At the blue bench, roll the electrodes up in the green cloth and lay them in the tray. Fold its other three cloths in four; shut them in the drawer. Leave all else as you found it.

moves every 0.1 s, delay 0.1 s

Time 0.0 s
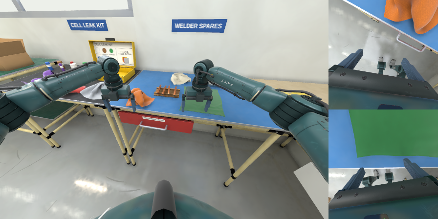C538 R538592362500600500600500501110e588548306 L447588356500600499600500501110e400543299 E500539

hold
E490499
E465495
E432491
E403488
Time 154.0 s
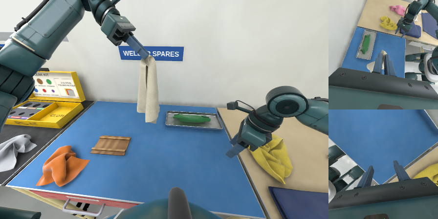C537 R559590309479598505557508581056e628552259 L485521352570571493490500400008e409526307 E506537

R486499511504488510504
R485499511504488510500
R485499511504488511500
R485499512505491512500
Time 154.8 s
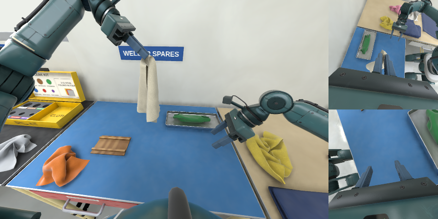C537 R546589319445584506527510596063e626558261 L485521352570571493490500400008e409526307 E506537

R479499517506496515503
R478499518506497515500
R477499518506497515500
R476499519506496515500
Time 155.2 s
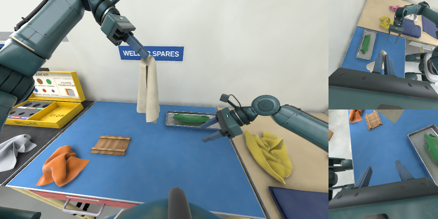C537 R537588326428569509519507598066e624563264 L485521352570571493490500400008e409525307 E506537

R476500519506496514503
R478500518505496513500
R481499516504497512500
R485500512503498509500
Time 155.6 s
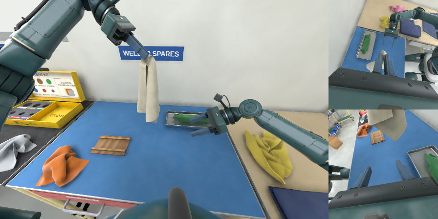C537 R527588334415551509512503599069e617571269 L485521352570571493490500400008e409525307 E506537

R489500508503499506500
R495500504
R499500501500500501500
hold
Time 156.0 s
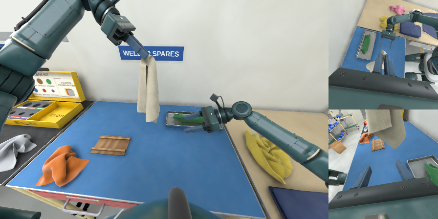C537 R522588338410542509510500600069e613575271 L485521352570571493490500400008e409525307 E506537

hold
R498499499500499501500 L500500498500502500500
R497497498500497502497 L500500495500504500500
R495496496500495504500 L500500491500506500500
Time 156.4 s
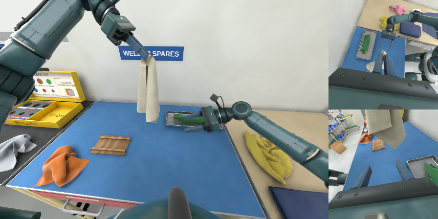C537 R522588338409542508509500600069e613576271 L485521351570571492489500401008e409525307 E506537

R494495495499494505500 L500500489500508500500
R493494494499493505500 L500499488500509500500
R493494494499493505500 L500500487500509500500
R493494494499493505500 L500500487500509500500
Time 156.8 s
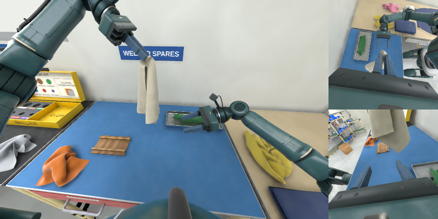C537 R519586336407536500500502600069e611577273 L485521347569571485479500402008e410526308 E506537

R493494494499493505496 L500500488500510500500
R494495495499493505500 L500500488500510500500
R494495494499493505500 L500501488500509500500
R494494494499493505500 L500500488500509500500
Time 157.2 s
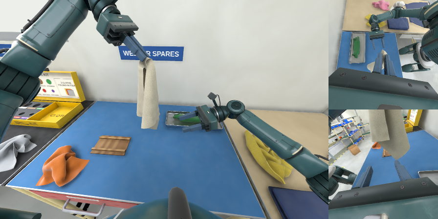C537 R517583333405529490490503599062e607579275 L485521342566571475465500406008e411527308 E506537

R493494494499493505496 L500500488500509500500
R494494495499493505500e492500507 L500500488500509501500
R494494494499493505500 L500500488500509500500
R494494494499493505500 L500500487500509500500
